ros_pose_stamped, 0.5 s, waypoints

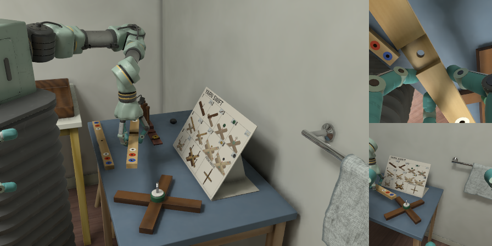R 390 -199 1168, 43 90 -7, 82 -43 -39, 142, tips 0 -82 147, 71 41 147, -71 41 147. L 290 335 914, 2 1 -100, 84 55 2, 36, tips 0 31 147, 20 -12 145, -19 -13 145. Base. Camera 929 -555 1477, -40 82 -42, 89 45 2
right_pose: {position: {x: 0.3905, y: -0.1987, z: 1.1683}, orientation: {x: -0.685, y: -0.258, z: -0.494, w: 0.470}}
right_gripper: {position: 0.1421}
right_thumb: {thumb_x: 0.0000, thumb_y: -0.0818, thumb_z: 0.1467}
right_index: {index_x: 0.0707, index_y: 0.0408, index_z: 0.1467}
right_middle: {middle_x: -0.0707, middle_y: 0.0408, middle_z: 0.1467}
left_pose: {position: {x: 0.2899, y: 0.3347, z: 0.9143}, orientation: {x: 0.476, y: 0.879, z: 0.009, w: 0.004}}
left_gripper: {position: 0.0357}
left_thumb: {thumb_x: 0.0000, thumb_y: 0.0313, thumb_z: 0.1468}
left_index: {index_x: 0.0198, index_y: -0.0122, index_z: 0.1446}
left_middle: {middle_x: -0.0191, middle_y: -0.0127, middle_z: 0.1447}
base: {forward: 0.0000, left: 0.0000, turn_left: 0.000}

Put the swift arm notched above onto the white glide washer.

right_pose: {position: {x: 0.3905, y: -0.1994, z: 1.1681}, orientation: {x: -0.685, y: -0.258, z: -0.494, w: 0.470}}
left_pose: {position: {x: 0.3917, y: 0.2354, z: 0.9181}, orientation: {x: 0.561, y: 0.828, z: 0.014, w: 0.006}}
left_gripper: {position: 0.0209}
left_thumb: {thumb_x: 0.0000, thumb_y: 0.0112, thumb_z: 0.1391}
left_index: {index_x: 0.0158, index_y: 0.0018, index_z: 0.1406}
left_middle: {middle_x: -0.0142, middle_y: 0.0023, middle_z: 0.1397}
base: {forward: 0.0001, left: -0.0001, turn_left: 0.000}
